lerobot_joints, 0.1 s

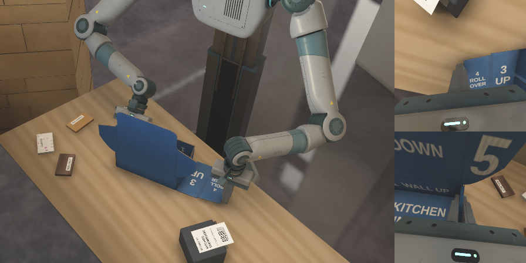R joints 36 35 -82 111 -4 -71 79, 577 -114 42, 70 9 -71, 14 -99 0, 9. L joints 25 38 -41 102 45 -96 48, 519 293 26, 0 1 -100, 14 -99 -1, 0. Torso joints 868. Base. Camera 1375 527 1262, -63 -28 -72, -50 86 10
{"right_j1.pos": 36.4, "right_j2.pos": 34.6, "right_j3.pos": -82.3, "right_j4.pos": 111.2, "right_j5.pos": -3.7, "right_j6.pos": -70.5, "right_j7.pos": 78.7, "right_grip.pos": 7, "left_j1.pos": 25.3, "left_j2.pos": 38.3, "left_j3.pos": -41.3, "left_j4.pos": 101.6, "left_j5.pos": 44.7, "left_j6.pos": -95.6, "left_j7.pos": 47.5, "left_grip.pos": 0, "t1.pos": 868.0, "forward.pos": 0.0, "left.pos": 0.0, "turn_left.pos": 0.0}

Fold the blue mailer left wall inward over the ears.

{"right_j1.pos": 36.4, "right_j2.pos": 34.6, "right_j3.pos": -82.2, "right_j4.pos": 111.2, "right_j5.pos": -3.6, "right_j6.pos": -70.5, "right_j7.pos": 78.8, "right_grip.pos": 0, "left_j1.pos": 27.1, "left_j2.pos": 37.9, "left_j3.pos": -40.8, "left_j4.pos": 104.9, "left_j5.pos": 46.1, "left_j6.pos": -99.8, "left_j7.pos": 49.7, "left_grip.pos": 0, "t1.pos": 868.0, "forward.pos": 0.0, "left.pos": 0.0, "turn_left.pos": 0.0}
